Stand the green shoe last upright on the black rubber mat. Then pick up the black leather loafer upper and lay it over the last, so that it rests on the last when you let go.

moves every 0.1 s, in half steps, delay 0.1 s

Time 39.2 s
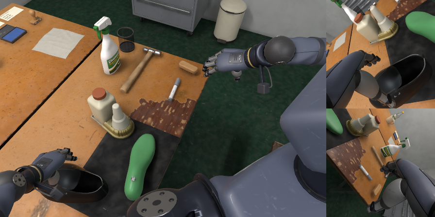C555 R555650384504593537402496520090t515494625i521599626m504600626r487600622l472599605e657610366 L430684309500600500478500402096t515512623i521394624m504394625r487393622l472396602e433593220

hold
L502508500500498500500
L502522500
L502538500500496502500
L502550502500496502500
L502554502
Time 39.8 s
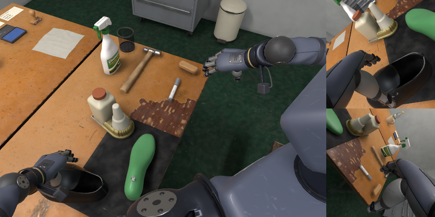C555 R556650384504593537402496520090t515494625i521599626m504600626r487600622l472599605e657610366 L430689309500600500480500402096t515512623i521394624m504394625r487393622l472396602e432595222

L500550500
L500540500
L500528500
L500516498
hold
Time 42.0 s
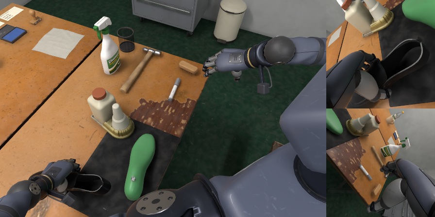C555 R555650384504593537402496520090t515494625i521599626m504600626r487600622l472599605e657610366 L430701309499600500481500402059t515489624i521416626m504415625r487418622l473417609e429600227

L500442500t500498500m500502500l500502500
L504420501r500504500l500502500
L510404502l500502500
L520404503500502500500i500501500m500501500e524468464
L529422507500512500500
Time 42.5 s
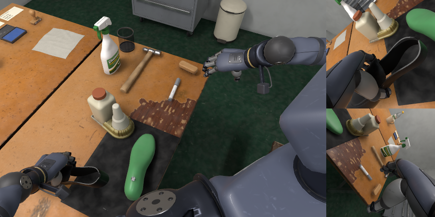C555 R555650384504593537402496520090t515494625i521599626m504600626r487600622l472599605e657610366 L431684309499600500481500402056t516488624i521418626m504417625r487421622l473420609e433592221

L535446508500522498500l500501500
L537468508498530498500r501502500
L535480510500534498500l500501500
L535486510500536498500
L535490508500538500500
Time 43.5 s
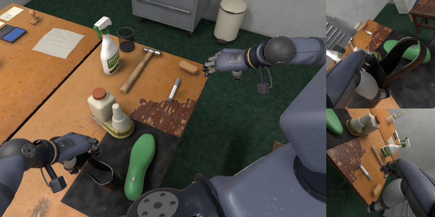C555 R555650384504593537402496520090t515494625i521599626m504600626r487600622l472599605e657610366 L450669314499600500432500427055t516488624i521419626m504417625r488422622l472421609e431597223

L537496508498536500500
L537496508500536500500
L537498508500536500500
L537498508500538500500
L537498508500538500500
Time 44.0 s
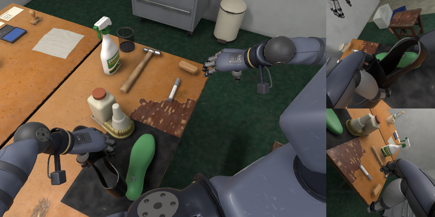C555 R555650384504593537402496520090t515494625i521599626m504600626r487600622l472599605e657610366 L460668316500600500411500454055t516488624i521419626m504417625r488422622l472421609e427604232

L537498510500536500500
L539498511500536498500
L539496509500536498500
L537496508500536500500
L537498508500536500500
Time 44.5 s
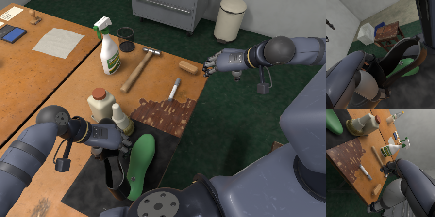C555 R555650384504593537402496520090t515494625i521599626m504600626r487600622l472599605e657610366 L470668318500600500401500486055t516488624i521419626m504417625r488422622l472421609e425612244

L537500508498536500500
L537500508498536500500e500522561
L539504511500534500500
L545510512500526500500
L545518510500516500500
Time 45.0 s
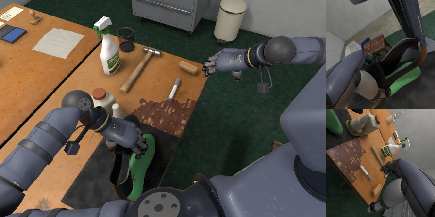C555 R555649384504593537402496520090t515494625i521599626m504600626r487600622l472599605e657610366 L480668321500600500402500520055t516488624i521419626m504417625r488422622l472421609e424619259

L528524505500508500500
L510524500
L502514500
L500504500
hold
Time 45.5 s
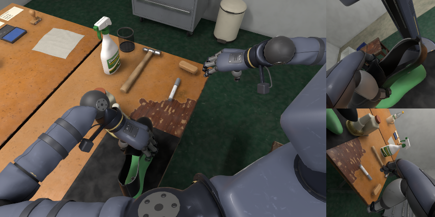C555 R555650384504593537402496520090t515494625i521599626m504600626r487600622l472599605e657610366 L486673322500600499404500527055t516488624i521419626m504417625r488422622l472421609e425623265

hold
L500504500498500502500t499500500
L500510502494500501500t499503500i500497500m500497500r500496500l500495501
L501518504486502502500t499508500i500492500m500493500r500489500l501492500
L503524505477504502500t499509500i500489500m500491500r500486499l500486498
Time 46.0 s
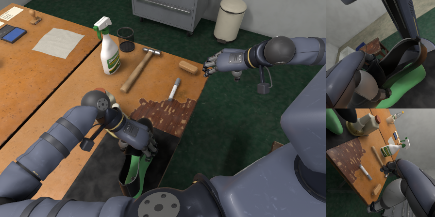C555 R555649384504593537402496520090t515494625i521599626m504600626r487600622l472599605e657610366 L486675322500600496404501527059t515490624i521417626m504416625r488419622l472418610e426624266

L503530505477504504500t500508500m500493500r500489499
L502534502479504503500t500505500r500494499
L502538500488502502500r500497500
L500540500r500499500
L500540500t500496500i500501500m500501500r500507500l500505502
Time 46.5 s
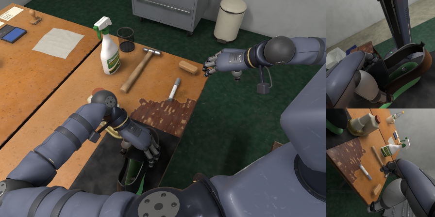C555 R555650384504593537402496520090t515494625i521599626m504600626r487600622l472599605e657610366 L487684323497598479405503530079t515502624i521408626m504407625r487404621l472406607e429630275

L500540500t500494501m500502500r500508500
L500540500
L500538500t500496500i500501500r500504500e504508503
L500532500t500497500m500501500
L502524500
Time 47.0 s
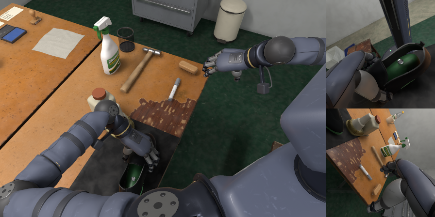C555 R555650384504593537402496520090t515494625i521599626m504600626r487600622l472599605e657610366 L486694322497598479405503530074t515498625i521409626m504409625r487411621l472411609e430633275

L502514498i500501500m500501500r500503500l500501500
hold
L500500500t499498500
Li500499500
Lt499498500
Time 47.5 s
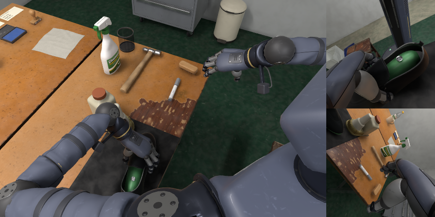C555 R555650384504593537402496520090t515494625i521599626m504600626r487600622l472599605e657610366 L486697323497598480405503530074t516499624i521410626m504410625r487412621l472412609e431634276

L500502500t499502500i500496500m500496500r501497501l500496499
L500504500t499508500i500490500m500489500r501492501l500489496
L502504500t499512499i500490500m500485500r500483500l501488495
L502504500t500510498i500490498r500485499l501491496
L500502500t500506498r500489499l500493496
L498498500t500502499m500498500r500496499
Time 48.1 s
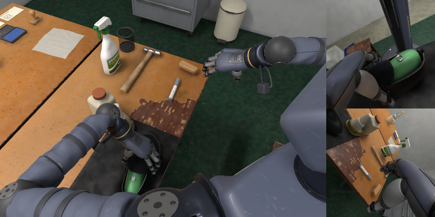C555 R555650384504593537402496520090t515494625i521599626m504600626r487600622l472599605e657610366 L487698323497598480405503530096t515511623i521397625m504396626r487396622l473400604e431635276

L498488500r500499500
L500474500t500499501r500501500
L500452500l499498499
L500428498r500501500
L497410495
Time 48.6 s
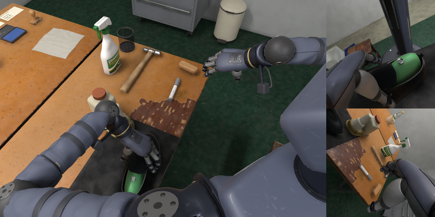C555 R555650384504593537402496520090t515494625i521599626m504600626r487600622l472599605e657610366 L486692323497598480405503530096t515513623i521398625m504394626r487393621l473397603e430633275

L489406490500498500500
L471414479498488500500
L455428466498476500500
L442440456500468500500
L439450451500466500500
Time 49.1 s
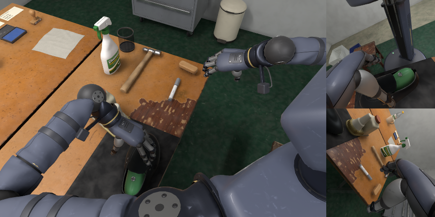C555 R556650384504593537402496520090t515494625i521599626m504600626r487600622l472599605e657610366 L481670318499598480402503521096t515512623i521398625m504394626r487393621l472396602e425623266

L441458454498468500500
L449464463498472500500
L464474474500480500500
L478486484500488500500
L489494492498494500500
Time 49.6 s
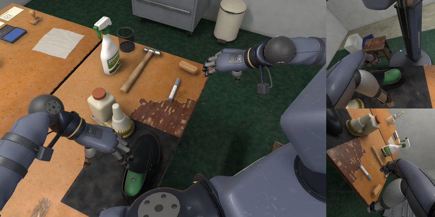C555 R555650384504593537402496520090t515494625i521599626m504600626r487600622l472599605e657610366 L467659308504598481400503495096t515512623i521398625m504394626r487393621l472396602e424610243

hold
hold
L500500500500500500500
hold
hold
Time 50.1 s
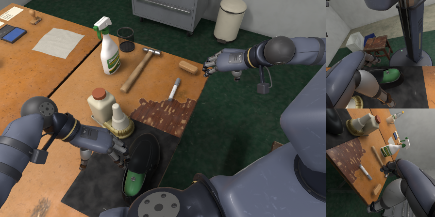C555 R555650384504593537402496520090t515494625i521599626m504600626r487600622l472599605e657610366 L466658307505598480400503492096t515512623i521398625m504394626r487393621l472396602e425609241

hold
hold
hold
hold
hold
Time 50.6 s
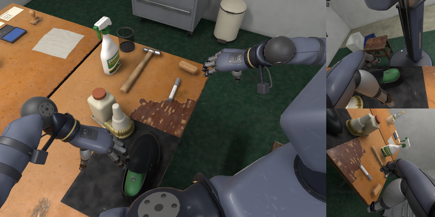C555 R555650384504593537402496520090t515494625i521599626m504600626r487600622l472599605e657610366 L466658307505598480400503492096t515512623i521398625m504394626r487393621l472396602e425609241

done
